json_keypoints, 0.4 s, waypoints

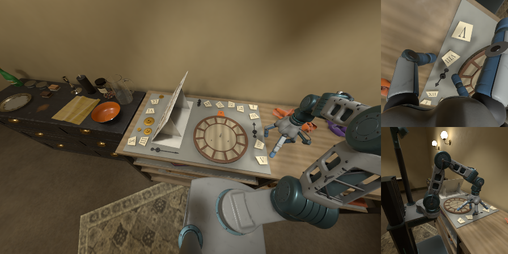R 435 -223 946, 0 6 -100, 35 93 6, 58, tips 0 -38 157, 124 0 138, 0 39 158, -124 0 138. Base. Head 10 55. Camera 12 175 1557, 57 9 -82, 17 -99 0
{"arm": {"points": [434.3, -230.0, 1065.4, 420.7, -259.1, 943.3, 448.5, -185.9, 947.9], "thumb": [0.0, -38.5, 157.2], "index": [124.3, 0.0, 137.7], "middle": [0.0, 39.0, 157.7], "ring": [-124.4, 0.0, 137.7]}, "base": [0.0, 0.0, 0.000], "head": [0.166, 0.960]}

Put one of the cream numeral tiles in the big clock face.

{"arm": {"points": [439.2, -189.8, 1034.0, 424.4, -225.9, 913.9, 454.5, -153.5, 914.1], "thumb": [0.0, -38.1, 157.7], "index": [124.5, 0.0, 137.7], "middle": [0.0, 38.9, 157.7]}, "base": [0.1, 0.0, -0.001]}
